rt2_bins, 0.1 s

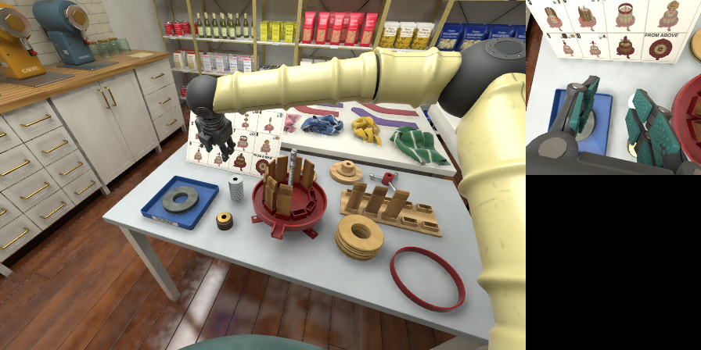R 671 254 981, 46 15 -87, -26 -92 -30, 49. Head 11 40. Camera 134 16 1353, 75 14 -64, 19 -98 0

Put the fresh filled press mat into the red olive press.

0 137 112 135 126 128 128 143 128 128
